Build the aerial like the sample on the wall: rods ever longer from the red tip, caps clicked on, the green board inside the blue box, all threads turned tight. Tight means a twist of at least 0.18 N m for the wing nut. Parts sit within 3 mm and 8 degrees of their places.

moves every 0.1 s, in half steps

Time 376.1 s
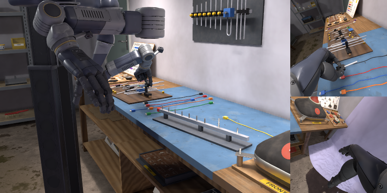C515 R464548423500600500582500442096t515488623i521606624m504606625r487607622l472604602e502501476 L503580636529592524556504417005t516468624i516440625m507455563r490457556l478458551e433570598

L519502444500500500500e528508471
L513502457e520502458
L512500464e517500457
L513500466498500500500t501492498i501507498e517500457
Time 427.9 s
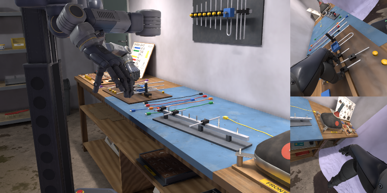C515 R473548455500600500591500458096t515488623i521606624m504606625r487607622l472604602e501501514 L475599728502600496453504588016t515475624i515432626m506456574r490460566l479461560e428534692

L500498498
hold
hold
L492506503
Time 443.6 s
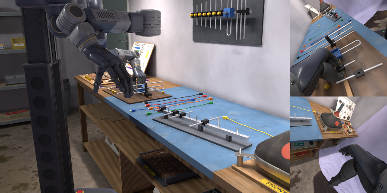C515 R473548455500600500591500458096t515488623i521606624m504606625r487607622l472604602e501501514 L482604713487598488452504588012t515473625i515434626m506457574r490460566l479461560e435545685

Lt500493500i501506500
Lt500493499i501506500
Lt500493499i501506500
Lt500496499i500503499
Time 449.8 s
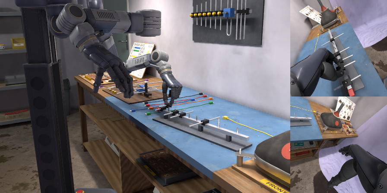C515 R473548455500600500591500458096t515488623i521606624m504606625r487607622l472604602e501501514 L523592572487598487440502580006t515468625i515439625m507456566r490458559l479459554e461565650

L500510500500500500500
L498510500
L498512502
L498516502
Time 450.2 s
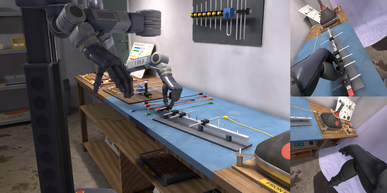C515 R473548455500600500591500458096t515488623i521606624m504606625r487607622l472604602e501501514 L524594572487598487439502580006t515468625i515439625m507456566r490458559l479459554e460566649

L498518500
L498518500
L498514502
hold
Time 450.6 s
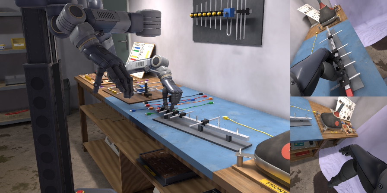C515 R473548455500600500591500458096t515488623i521606624m504606625r487607622l472604602e501501514 L524598572487598487439502580005t515468625i515439625m507456566r490458559l479459554e458567648

L498502500
Li501507498m500500501
Lt500493498
Lt500496499i500504499
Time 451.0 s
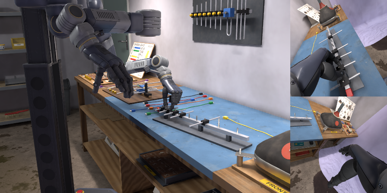C515 R473548455500600500591500458096t515488623i521606624m504606625r487607622l472604602e501501514 L524598572487598487439502580005t515468625i515439625m507456566r490458559l479459554e458567648

Lt501500500i500499500m500500499
Lt500502500i500498500
Lt500503500i500497500
Lt500505500i500497500
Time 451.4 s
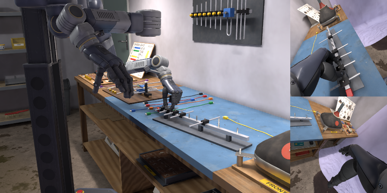C515 R473548455500600500591500458096t515488623i521606624m504606625r487607622l472604602e501501514 L524598572487598487439502580008t515469624i515437626m507456565r490458559l479459554e459567648

Lt500509500i500494500m500500502r500500502l500500501
Lm500501505r500500503l500501504
Lt500508500m500500504r500500503
Lt499506500m499499504l500501504
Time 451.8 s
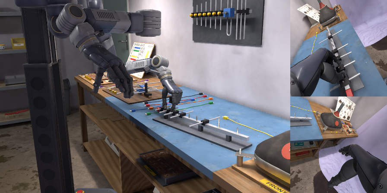C515 R473548455500600500591500458096t515488623i521606624m504606625r487607622l472604602e501501514 L524598572487598487439502580017t516476624i515431626m507456570r490458562l478461557e459567648

Lm499499503r500500502l500500502
L498500502m500500502e513490516
Lt499502501m500500502r500500502l501500501e526476538
Lm500500502e536466549
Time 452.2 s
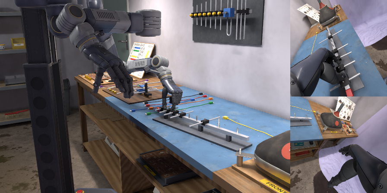C515 R473548455500600500591500458096t515488623i521606624m504606625r487607622l472604602e501501514 L524598572487598487439502580019t515478624i516431626m506456572r490458564l479461559e461565652

Lt499500501r500501501e540460548
L498500500t499500500e542454548
Lt499500500r500501501e546450545
Le547446541
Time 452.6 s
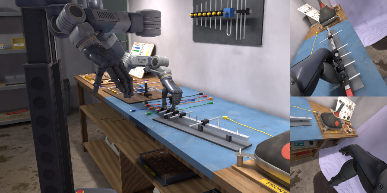C515 R473548455500600500591500458096t515488623i521606624m504606625r487607622l472604602e501501514 L524598572487598487439502580019t515477625i516431626m506456573r490459565l479461559e470555663

Lt499499500e546440535
Lt499499500e547436529
Lt499498500e548434523
L498494500e543438517
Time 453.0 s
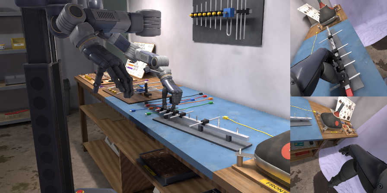C515 R473548455500600500591500458096t515488623i521606624m504606625r487607622l472604602e501501514 L524598572487598487439502579018t515476625i516431626m506456573r490459566l479461559e481541669

L498470500e529452514
L495444505t500499500e512466514
L488430524e497466529
L479434548498502500500t501500500
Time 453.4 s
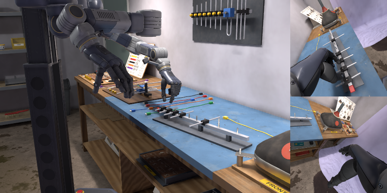C515 R473548455500600500591501458096t515488623i521606624m504606625r487607622l472604602e501501514 L522586575487598487439503580017t514475625i516431626m506456573r490459566l479461559e484532674

L471454572498502502500m500501501
L466476589499504504500
L461492595
L459500600498504502500e406482558
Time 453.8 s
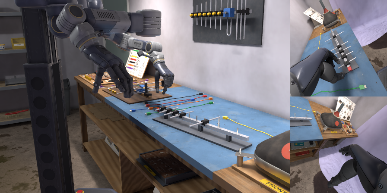C515 R473548455500600500591500458096t515488623i521606624m504606625r487607622l472604602e501501513 L515581595485598486441503581016t515475625i516431626m506457574r490459566l479461559e469527688

L459500600496504503500e400482548
L461500599497504505500
L461502599499504504500
L461500599499504504500e408476523
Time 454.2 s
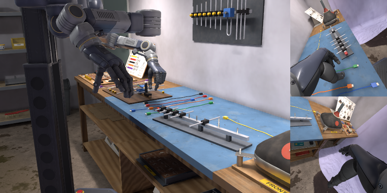C515 R473548455500600500591500458096t515488623i521606624m504606625r487607622l472604602e501501514 L506581616483597484443503582016t515475625i516431626m506457574r490459566l479461559e446524696

L459500600499504504500e415472516
L461500599499504504500e416482507
L461500599e425490498
L461500599498504502500e434490494
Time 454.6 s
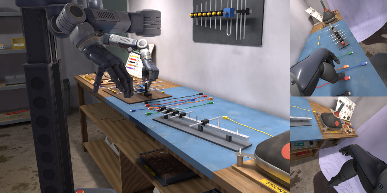C515 R473548455500600500591500458096t515488623i521606624m504606625r487607622l472604602e501501514 L498581638481597483445504583016t515475625i516431626m506457574r490459566l479461559e427520698

L461500599499504504500e444490493
L461500599499504504500e457484495
L461502599499504504500e475444508
L461500599499504504500e494420515
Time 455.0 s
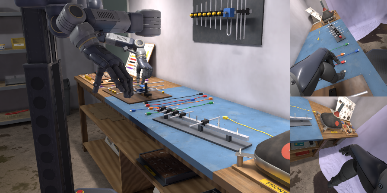C515 R473548455500600500591500458096t515488623i521606624m504606625r487607622l472604602e501501514 L489582660478596482447504585016t515475625i516431626m506457574r490459566l479461559e417514697

L461500599e502424512
L461500597498504502500e505444507
L461500597498504502500e505468503
L461500597499504504500e504488501
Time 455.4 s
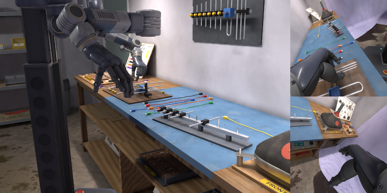C515 R473548455500600500591500458096t515488623i521606624m504606625r487607622l472604602e501501514 L481582681476595481449504586016t515475625i516431626m506457574r490459566l479461559e417502699

L459500598e509502503
L461500597499504504500e512506502
L463502597e525510506
L464510591499504504500e535514506
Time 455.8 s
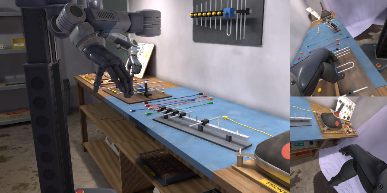C515 R473548455500600500591500458096t515488623i521606624m504606625r487607622l472604602e501501514 L473582703474594480450504587016t515475625i516431626m506457574r490459566l479461559e419503699

L466526578e539528506
L474544563e543538503
L482560541500502502500e547548501
L489564522e544548497
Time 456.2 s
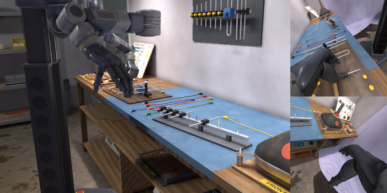C515 R473548455500600500591500458096t515488623i521606624m504606625r487607622l472604602e501501514 L468592715472594479451505587016t515475625i516431626m506457574r490459566l479461559e428511700

L495562507
L498550500
L498528498
L498506498
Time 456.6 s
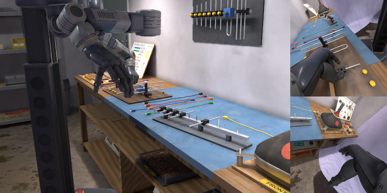C515 R473548455500600500591500458096t515488623i521606624m504606625r487607622l472604602e501501514 L467601716472594479452504587016t515475625i516431626m506457574r490459566l479461559e434518699

hold
hold
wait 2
L499498496
hold
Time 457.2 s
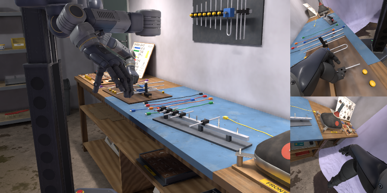C515 R473548455500600500591500458096t515488623i521606624m504606625r487607622l472604602e501501514 L467601716472594480452504587016t515475625i516431626m506457574r490459566l479461559e433518699

hold
L498508498
L498520498500502500500
L498524498
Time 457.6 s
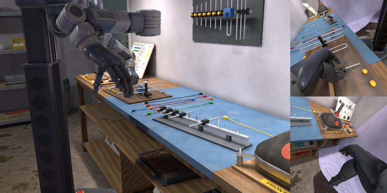C515 R473548455500600500591500458096t515488623i521606624m504606625r487607622l472604602e501501514 L467603716471594480452504588016t515475625i516431626m506457574r490459566l479461559e435520698

L498522498
L498512498
hold
hold
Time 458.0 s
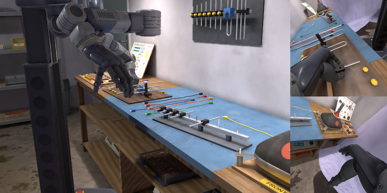C515 R473548455500600500591500458096t515488623i521606624m504606625r487607622l472604602e501501514 L467606716471594480452504588016t515475625i516431626m506457574r490459566l479461559e436522698

Lt500495500i500504500
Lt500494500i500505500
Lt500494500i500505500
Lt500495500i500506500
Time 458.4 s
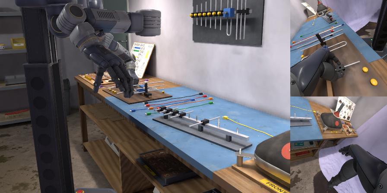C515 R473548455500600500591500458096t515488623i521606624m504606625r487607622l472604602e501501514 L467606716471594480452504588008t515469625i516436626m506457574r490459566l479461559e436522698

Lt500495500i500506500
Lt500495500i500506500
Lt500497499i500504499
Lt500493497i501508497m500500498r500500499l500500499
Lt501488496i502512496m500500497r500500497l500500497
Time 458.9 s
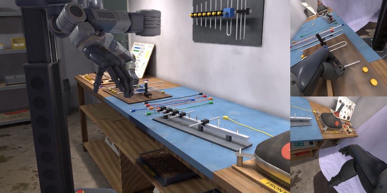C515 R473548455500600500591500458096t515488623i521606624m504606625r487607622l472604602e501501514 L467606716471594480452504588005t515468625i515439626m506457574r490459565l479461559e436522698

Li502511496m500500497
L498496498t501487496i502511496m500500497r500500497
L498484498m500500497r500500497l501499498
L498470500m500500497l501499498
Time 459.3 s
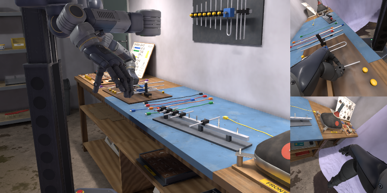C515 R473548455500600500591500458096t515488623i521606624m504606625r487607622l472604602e501501514 L467605716471594480452504588004t515467624i516439625m506457570r490459562l479461556e435521698

L500464500m500500497r500500497l501499498
L500466498m500500497l500500498
L498478498m500500497r499499497l500500498
hold
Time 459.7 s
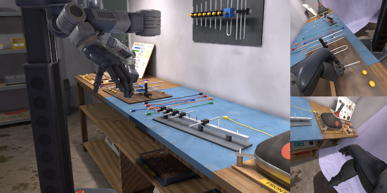C515 R473548455500600500591500458096t515488623i521606624m504606625r487607622l472604602e501501514 L467599716471594480453504588004t515467624i516439625m506456566r490459559l479460553e432517699

Lm500500497l500499498
hold
L499494496t502488497m500499498r500499499
L499470496
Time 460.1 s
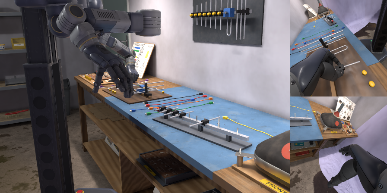C515 R473548455500600500591500458096t515488623i521606624m504606625r487607622l472604602e501501514 L467598716471594480453504588004t515467624i516439625m506456564r490458557l478459552e432517699

L501444492
L508428474500498500500e465448508
L517426455
L529446430498498502500
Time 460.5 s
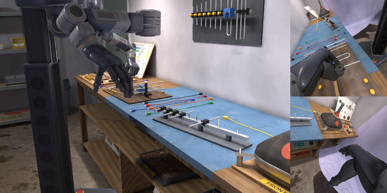C515 R473548455500600500591500458096t515488623i521606624m504606625r487607622l472604602e501501514 L470585711471594480452504588004t515467625i516439625m506455563r490458557l478459551e424507700

L538472411498498502500e473478496
L543490400498496502500e486486498
L542496398e494496499
L543498400498496500500e500498500
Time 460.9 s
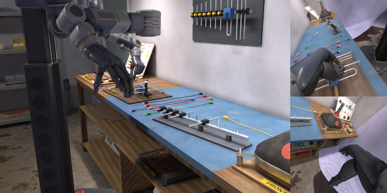C515 R473548455500600500591500458096t515488623i521606624m504606625r487607622l472604602e501501514 L479581690469593479450503587004t515467625i516439625m506455563r490458557l478459551e421504700

L543498400498496500500e512504502
L542498398498496500500e519504503
L544500398498496500500e525504504
L543500400e535510504
